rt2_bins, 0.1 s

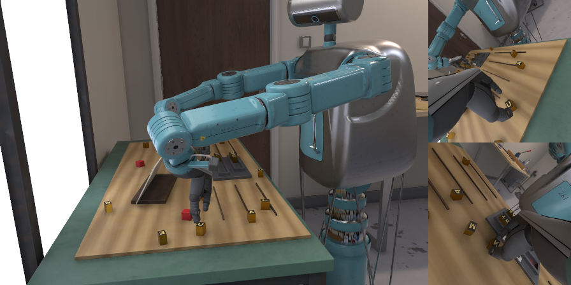R 511 -99 34, 0 0 -100, -96 -27 0, 10, tips 15 27 125, 15 60 126, 6 43 74. L 542 400 64, 0 0 -100, 41 91 0, 27, tips 15 -18 124, 15 -76 125, 6 -44 74. Base. Camera 587 1141 401, -10 -97 -24, -99 12 -4

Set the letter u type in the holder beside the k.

0 128 128 129 128 128 128 255 128 129 128 128 127 128 128 128 128 128 128 128 128 128 128 183 128 128 128 128 128 128 128 128 128 128 128 128
